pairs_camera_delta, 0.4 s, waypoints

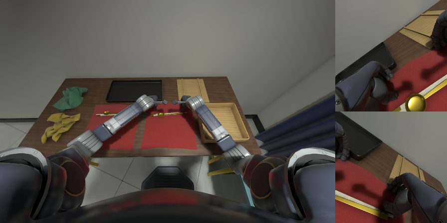R 108 -34 806, -10 51 85, 0 -86 51, 36, tips 15 21 124, 21 73 126, 4 73 125, -13 73 122, -28 75 110. L -81 -34 805, 10 51 85, -1 86 -52, 38, tips 15 -20 124, 21 -73 125, 4 -72 125, -12 -74 122, -28 -76 109. Base. Head 0 57. Camera 675, 0 -54 -84

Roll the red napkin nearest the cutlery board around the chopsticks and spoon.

R: position x=+0 y=+2 z=+3 rotation rx=-0.2 ry=+0.1 rz=+0.0 grip=-11 thumb thumb_x=+0 thumb_y=+9 thumb_z=-1 index index_x=+0 index_y=-6 index_z=-1 middle middle_x=+0 middle_y=-2 middle_z=+0 ring ring_x=+1 ring_y=-6 ring_z=+0 little little_x=+0 little_y=-6 little_z=+0 | L: position x=+0 y=+3 z=+3 rotation rx=-0.1 ry=+0.0 rz=+0.1 grip=-11 thumb thumb_x=+1 thumb_y=-10 thumb_z=-2 index index_x=+0 index_y=+5 index_z=-1 middle middle_x=+0 middle_y=+2 middle_z=+0 ring ring_x=+0 ring_y=+6 ring_z=+0 little little_x=+0 little_y=+6 little_z=+0 | base forward=+0 left=+0 turn_left=+0.0
